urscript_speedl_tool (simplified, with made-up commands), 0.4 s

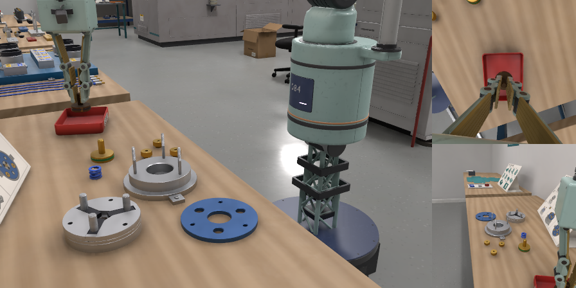R -365 289 1091, 0 100 0, -100 0 4, 13. Camera 1231, 0 37 93, 100 1 0

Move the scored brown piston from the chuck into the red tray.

speedl(in_tool([-0.001, 0.000, 0.049, 0.00, 0.00, 0.00]), a=5)
rq_move(255)
